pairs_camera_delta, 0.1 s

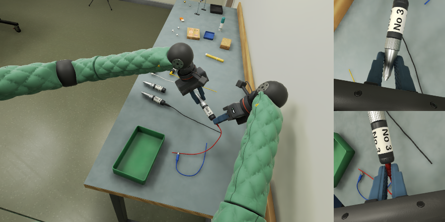R 192 38 737, -58 39 71, 74 -9 66, 8. L 132 -47 790, 42 65 64, -86 51 5, 19. Camera 663, 9 -67 -73

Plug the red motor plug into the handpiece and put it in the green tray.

R: position x=+0 y=+0 z=+0 rotation rx=+0.0 ry=-0.1 rz=+0.0 grip=+20 | L: position x=-1 y=-1 z=+0 rotation rx=-0.1 ry=+0.1 rz=+0.2 grip=-19
